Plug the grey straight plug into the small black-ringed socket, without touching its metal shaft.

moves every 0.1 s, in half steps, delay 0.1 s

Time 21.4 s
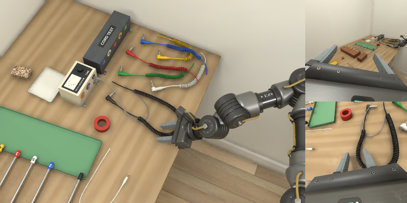C562 R515803391429567520527500596047e621750405 L451731214459507591588530537110e503773118

R494420501500500500507
R493430503
R493442503500500500506
R494460501
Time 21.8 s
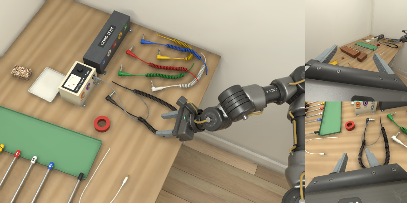C562 R514787392428567520526500596060e618749406 L451731214459507591588530537110e503773118

R496474502
R497488501
hold
hold
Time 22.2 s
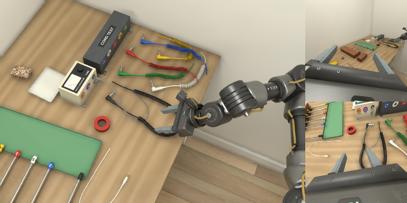C562 R514783392428567520527500596060e616748406 L451731214459507591588530537110e503773118

hold
hold
hold
hold
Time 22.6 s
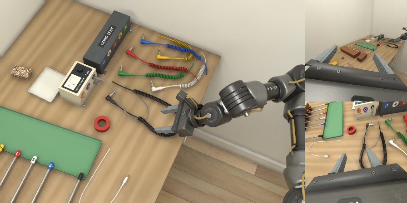C562 R514784392428567520527500596060e616748406 L451731214459507591588530537110e503773118

hold
hold
hold
hold
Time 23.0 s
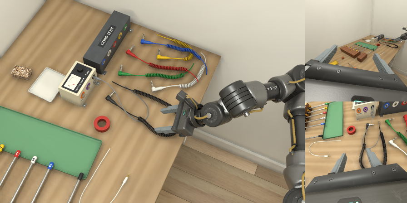C562 R514784392428567520527500596060e616748406 L451731214459507591588530537110e503773118

done
